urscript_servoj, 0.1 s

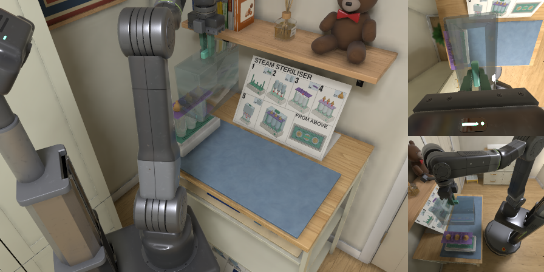R joints -59 23 58 0 99 29, 365 388 1199, 0 0 -100, 51 -86 0, 16. Torso joints 424. Base. Camera -7 -545 1698, 26 71 -65, 92 -38 -6
servoj([-1.0369, 0.4085, 1.0143, -0.0008, 1.7193, 0.5039])
rq_move(219)
set_torso([0.424])
set_base([0.000, 0.000, 0.0000])

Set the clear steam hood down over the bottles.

servoj([-1.1224, 0.4765, 0.8890, -0.0008, 1.7777, 0.6069])
rq_move(255)
set_base([0.000, 0.000, -0.0001])
